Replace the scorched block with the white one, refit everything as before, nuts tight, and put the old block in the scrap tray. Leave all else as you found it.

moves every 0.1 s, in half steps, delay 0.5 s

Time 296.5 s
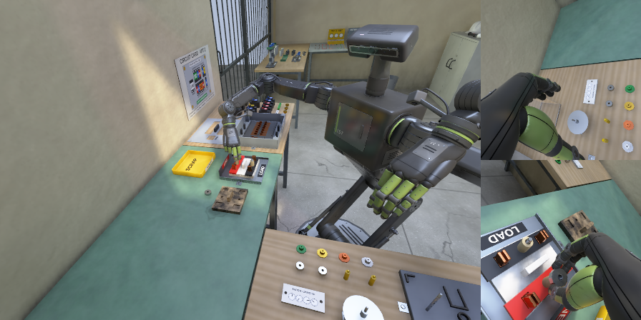C535 R483652475501600501505501400022t514530624i524565626m506568625r490542557l478541552e528593550 L575591337500600500593500536096t515512623i521394624m504394625r487393622l472396602e649593323

R502494499500570500500e497520499
R502494499500572500500
R500494500500580500500t503513496i499491497m500492497r500501499
R500494500500590500500t503511497l500500499
R499494498498596501500t502514496i498490497
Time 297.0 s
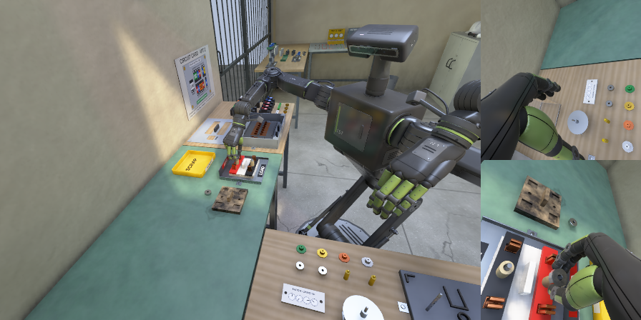C535 R483652474500600500446501416022t515529624i524565626m506567625r490542557l478541551e535588558 L575591337500600500593500536096t515512623i521394624m504394625r487393622l472396602e649593323

R501494497498600501500t502516495m500491497
R500496500499602498500t502517495
R500496500499604498500e452488410
R500496500501604497500
R500498500501602497500e467492417
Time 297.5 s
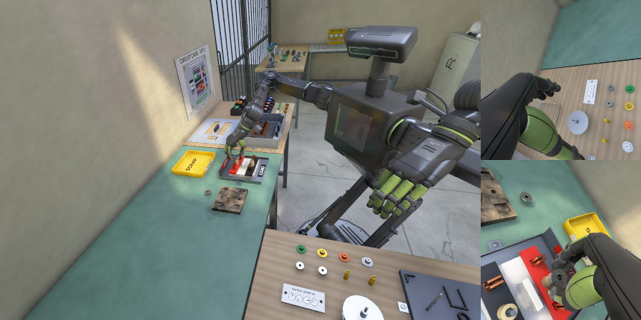C535 R483652474501600500401501483022t516529624i524565625m506567625r490543556l478541551e530590553 L575591337500600500593500536096t515512623i521394624m504394625r487393622l472396602e648594323

R501498502501602497500e477476418
R501498502501604497500e485466418
R501498502499604498500e491470428
R502500503500602500500e494482440
R502498503500582500500e495492458
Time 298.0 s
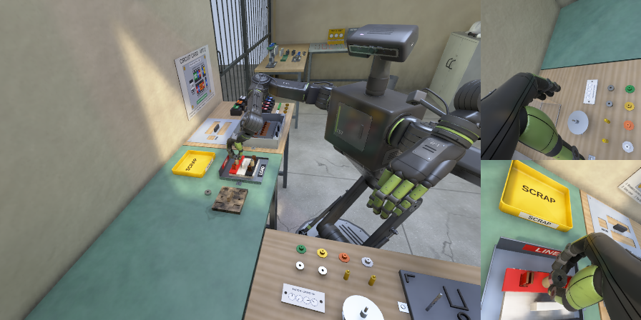C535 R482652474500600499430501572022t515529624i524564625m506567625r490543556l478541551e517588531 L575591337500600500593500536096t515512623i521394624m504394625r487393622l472396602e649593323

R501498502499542498500
hold
hold
hold
R501498502500494500500t502509498i499495499m500495499
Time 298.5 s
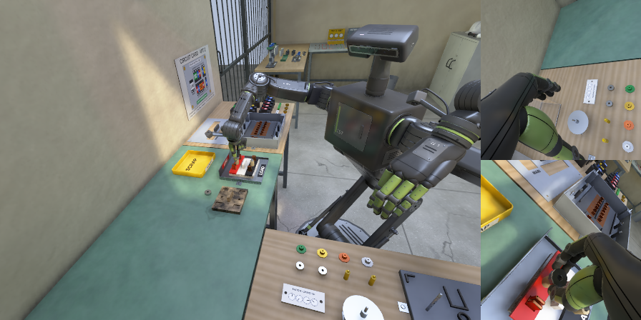C535 R482652474499600500518500598022t515529624i524564625m506567625r490543556l478541551e514581512 L575591336500600500593500536096t515512623i521394624m504394625r487393622l472396602e649593323

R501498502500484500500t500501500i500499500m500499500
R503498501498448501500t500498500i500502500m500502500
R502498499498414501500t499496500i500504500m500504500e511474529
R502498499498398501500t499494499i500506499m500506499r500499502l500499501
R503498498500396500500t499495500i500506500r500498504l501499503
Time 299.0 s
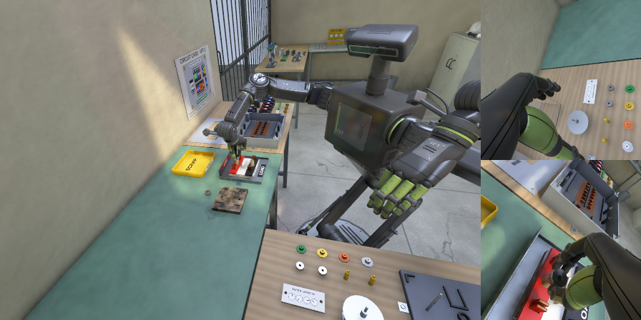C535 R482652474500600500528500596022t515529624i524564626m506567625r490543556l478541551e513581509 L575591337500600500593500536096t515512623i521394624m504394625r487393622l472396602e649593323

R504496500501396502500t500497500i500504500r500497505l501498506e520484563
R504496502499396503500i500501500m500499500r500498506e524504581
R502498503498396501500r500500504
R503498505500396500500i500499500r500500504l500500502
R503496505501396502500l500500502e544536598
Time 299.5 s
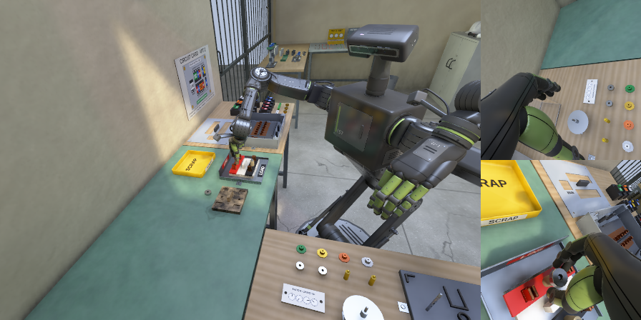C535 R482652474500600499462501593033t515524624i524570625m506572625r490543557l478541551e515577516 L575592336500600500593500536096t515512623i521394624m504394625r487393622l472396602e649593323

R503498505499398503500
R501498506498406501500r500500502l501500502
R500496504500412500500
R500498504500420500500
R500500504500430500500
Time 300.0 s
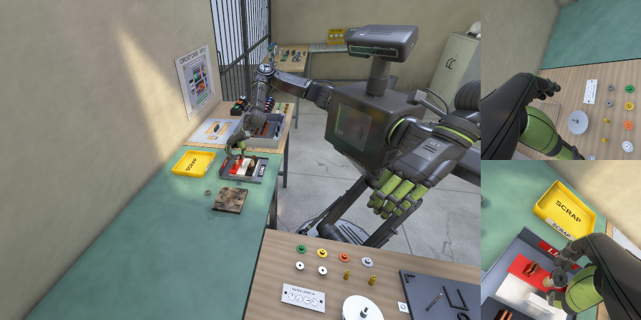C535 R483652474501600500402501518036t515522624i524572626m506572625r490540564l478539557e523578538 L575591337500600500593500536096t515512623i521394624m504394625r487393622l472396602e649594323

R499500506500434500500e508504509
R498500504500434500500
R498498504499436503500e494504494
R500500504501436502500
R500498504500432500500
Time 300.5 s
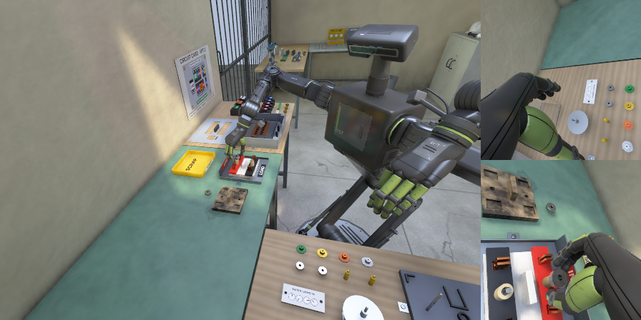C535 R484652474501600501421501438035t515522624i524572626m506572625r490540566l479539559e534586556 L575591337500600500593500536096t515512623i521394624m504394625r487393622l472396602e649593323

R501500502500422500500
R501500502500416500500
R501500502500408500500e455506443
R500500500500400500500
R500498500500396500500
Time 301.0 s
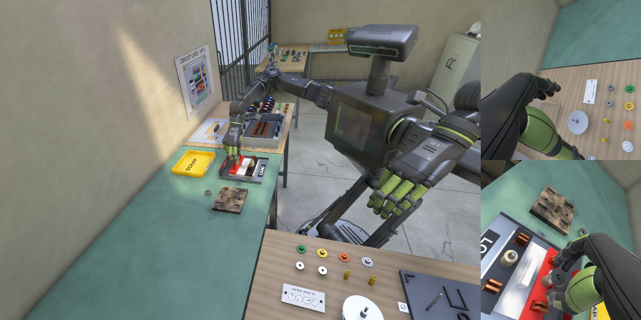C535 R483652475500600501472501404035t515522624i524572626m506572625r490540566l479539559e534588556 L575591337500600500593500536096t515512623i521394624m504394625r487393622l472396602e649593323

R501498502500394500500e453506409
R499500503501394502500
R498500501501394502500
R500500500503394501500e477498413
R500500500503394501500
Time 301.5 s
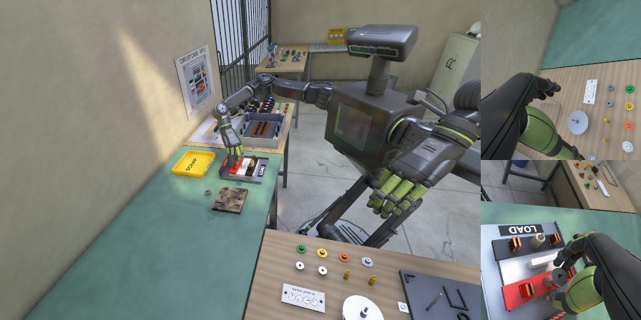C535 R483652475500600500554500416035t515522624i524572626m506572625r490540566l479539559e523591543 L575591337500600500593500536096t515512623i521394624m504394625r487393622l472396602e649593323

R498498501501394502500e491486440
R498498501502396503500
R499496503501426502500
R501498502500470500500
hold
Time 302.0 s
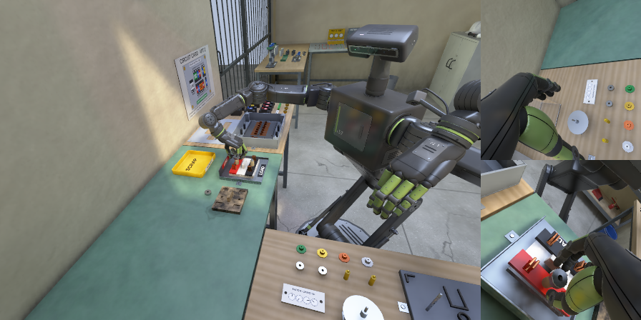C535 R482652475500600499600500501035t515522624i524572626m506572625r490540566l479539559e513593519 L575591337500600500593500536096t515512623i521394624m504394625r487393622l472396602e649593323

R499498503501500502500
hold
Rt500502500i500497500m500498500
Rt500505500i500494500m500495500
R502500503500502500500i500494500
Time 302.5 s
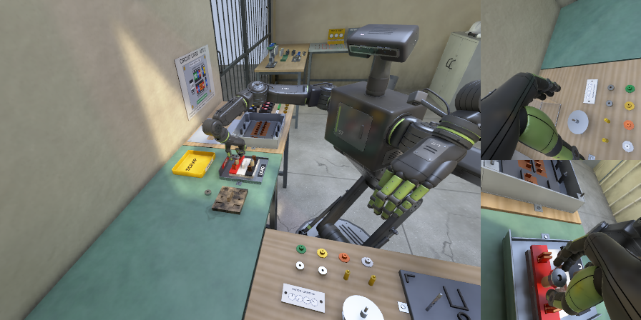C535 R482652474500600500580500560035t515522624i524572626m506572625r490540566l479539559e512591510 L575591336500600500593500536096t515512623i521394624m504394625r487393622l472396602e649593323

R502500503500504500500t500504500i500494500m500495500
R502498503498506501500t500504500i500494500m500501500
R501498502498506501500t500501500i500499500m500501500
R501498502500506500500t501507498i499495498m500496498r500500499
R501500502500516500500t502517495i498491497m500491497r500500497l500500497
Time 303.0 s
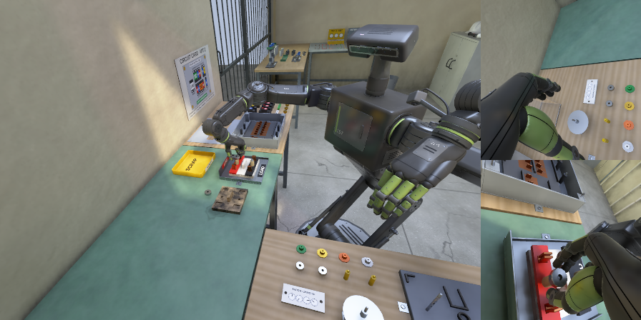C535 R482652474500600500580500560029t515524624i524568626m506569625r490540566l479539559e512590510 L575591336500600500593500536096t515512623i521394624m504394625r487393622l472396602e649593323

R501500502500530500500t501516495
R502498503500556500500t501517495i498490497m500491497r500500497e501504513
R502498503500582500500t501517495r500500497l501501498
R502498503498598501500m499491497l501501498e508506551
R502498503498602501500t502517495r500500497l501501498
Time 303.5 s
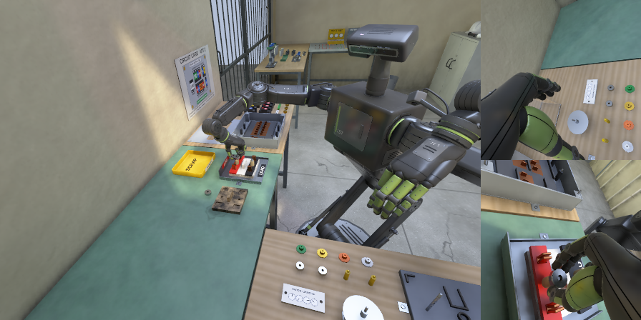C535 R482652475500600500584500555024t515527624i524565626m506568625r490540566l479539559e512591511 L575591337500600500593500536096t515512623i521394624m504394625r487393622l472396602e649593323

R502498503498602501500t502519494i498489497m499490497r500500497l500500498e519502577
R502498503498602501500t503522493i498488496m500488496l500500498
R501496502498602501500t503524491i498486495m500487495r499501497l500500498e536494588
R501496502498602501500m500486495l500501498
R501496502498602501500
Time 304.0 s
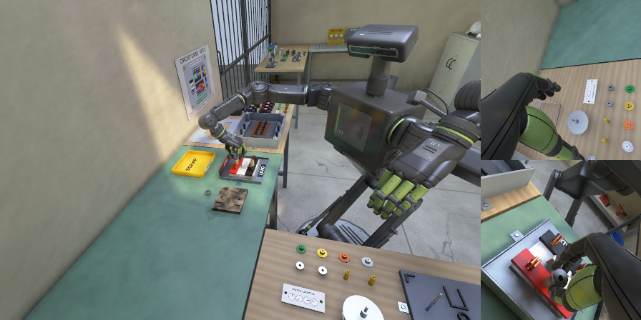C535 R482652475499600501599501489022t515529624i524564625m506567625r491540561l479540555e513592518 L575591337500600500593500536096t515512623i521394624m504394625r487393622l472396602e649594323

R501496502498602501500r500501499l500501499e552488576
R500494500498580501500
R500494500499548503500
R498494501499530503500r500501499
R498494501499526503500
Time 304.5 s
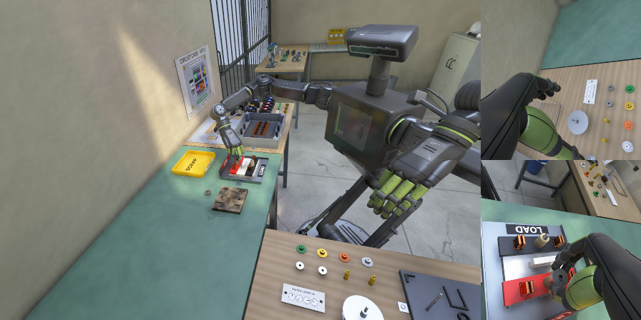C535 R483652475500600501547501412020t515530624i525563625m506567625r490541558l479541552e521592541 L575591337500600500593500536096t515512623i521394624m504394625r487393622l472396602e649593323

R498494501499526503500e511488510
R498494501499526503500
R498494501499524503500
R498494501500526500500e509486506
R498494501500540500500
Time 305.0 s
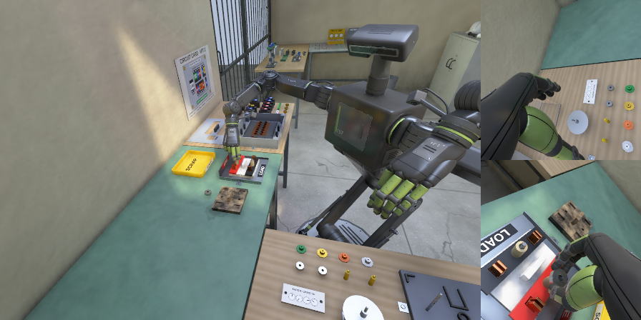C535 R484652475501600500492500400020t516530624i525563625m507567625r490542557l478542551e531590553 L575591337500600500593500536096t515512623i521394624m504394625r487393622l472396602e649593323

R500494500501554502500
R501494502501562502500e510496508
R501494502500566500500e503512505
R500494500500568500500e494522499
R498494501500572500500e486522492
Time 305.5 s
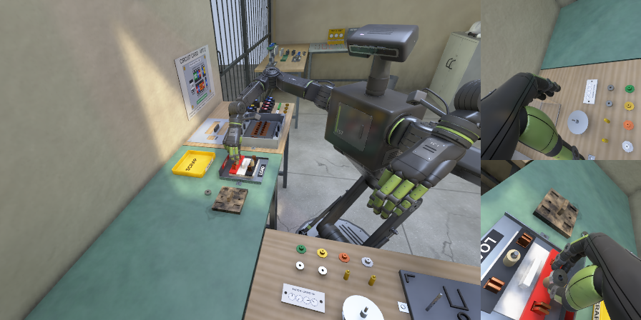C535 R484652474501600500466500406020t516530624i525563625m507567625r490542556l478542551e533587556 L575591337500600500593500536096t515512623i521394624m504394625r487393622l472396602e649593323

R498494501500580500500
R498494501500588500500
R498496501500594500500e454484437
R498496501500600500500t501523492i497488496m499485494r500501499
R499496503500604500500
